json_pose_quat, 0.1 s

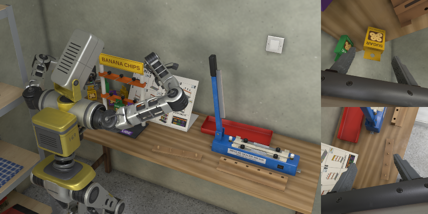R 406 -352 351, 24 -44 -87, -88 -48 0, 79. L 598 306 120, 41 37 -84, -66 75 0, 78. Base. Camera -1051 -997 1294, 75 37 -54, 44 -90 0
{"right": {"position": [0.406, -0.352, 0.351], "rotation": [0.132, 0.830, -0.494, 0.223], "gripper": 0.079}, "left": {"position": [0.598, 0.306, 0.120], "rotation": [0.267, -0.339, 0.896, 0.104], "gripper": 0.078}, "base": [0.000, 0.000, 0.000]}

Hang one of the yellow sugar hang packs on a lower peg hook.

{"left": {"position": [0.600, 0.308, 0.115], "rotation": [0.268, -0.339, 0.896, 0.104]}}
